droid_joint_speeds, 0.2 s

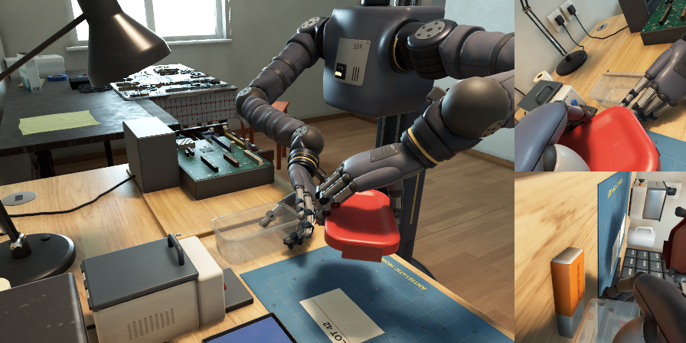R joints 60 -11 -91 77 5 -47 2, 510 287 6, 81 7 -59, -5 100 4, 69, tips 9 7 124, 20 89 125, 3 91 125, -17 142 101, -38 124 84. L joints 55 90 -58 92 125 -59 -45, 468 451 110, -2 -17 -99, -77 63 -9, 95, tips 16 8 123, 20 -107 123, 4 -96 126, -13 -99 121, -29 -104 102. Torso joints 553. Camera 856 861 408, -43 -82 -38, -88 47 -1

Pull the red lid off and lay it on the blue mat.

[0.00, 0.00, 0.00, 0.00, 0.00, 0.00, 0.00, 0.44, 0.000, 0.000, 0.000, 0.000, 0.000, 0.000, 0.000, 0.000, 0.000, 0.000, 0.000, 0.000, 0.000, 0.000, 0.000, -0.31, 0.32, -0.30, 0.04, 0.25, 0.63, 0.05, 0.17, 0.000, 0.000, 0.000, 0.000, 0.000, 0.000, 0.000, 0.000, 0.000, 0.000, 0.000, 0.000, 0.000, -0.006, -0.003, 0.000]
